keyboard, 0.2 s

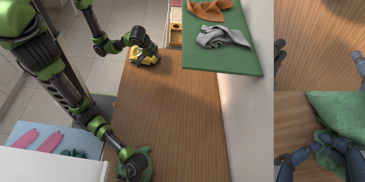R -17 951 20, 1 100 3, 29 -3 96, 0, tips 0 -5 141, 12 7 144, -12 7 144. L 74 774 661, 0 100 0, 99 0 11, 119, tips 0 69 145, 12 -67 147, -12 -68 146. Base. Camera 1766, 0 86 51, 100 0 0

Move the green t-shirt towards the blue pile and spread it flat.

R> d3 r5 L> r1 s1 x1
